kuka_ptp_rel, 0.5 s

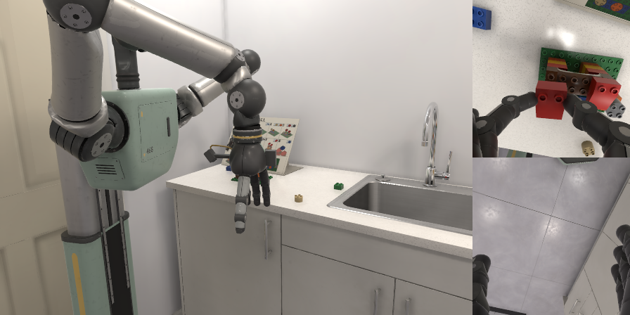R joints -32 145 40 120 -60 33 73, 462 -231 198, 0 0 -100, 0 100 0, 126, tips 0 -75 145, 23 74 147, 0 74 147, -23 74 147. L joints 127 31 91 97 63 29 -57, 208 711 139, -2 1 -100, 97 -22 -2, 25, tips 0 21 144, 23 -87 141, 0 -21 146, -23 -85 142. Torso joints 758. Base. Camera 633 -903 468, -27 94 -22, 96 27 -3

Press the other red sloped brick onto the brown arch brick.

R: PTP_REL {A1 0.00, A2 -0.08, A3 -0.08, A4 -0.02, A5 0.00, A6 -0.03, A7 -0.11}
L: PTP_REL {A1 -1.00, A2 0.33, A3 1.15, A4 -0.19, A5 0.05, A6 -1.00, A7 -1.93}
L: GRIP(9.7)
L: SET_ring({ring_x 0.0, ring_y -1.5, ring_z -1.4})
